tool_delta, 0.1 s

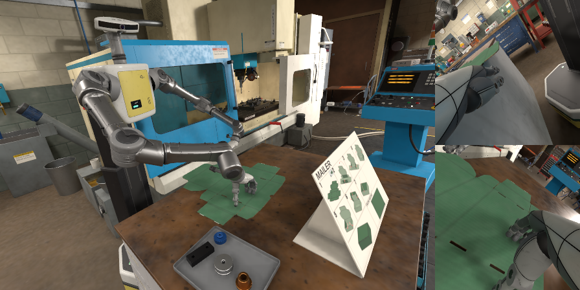R 58 536 745, -6 100 4, 63 1 78, 90, tips 10 -2 134, 25 104 135, 7 103 134, -11 105 131. L 8 614 1259, -14 97 -20, 55 24 80, 38, tips 30 -104 101, 28 -151 109, 5 -165 111, -19 -156 105. Base. Camera 1404, -3 36 93, 100 9 0

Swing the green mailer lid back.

R500499512502501500501t500500500i500500500m499501502r500500500 L499500505500500500501t500500500i500497496m500500500 B500500500
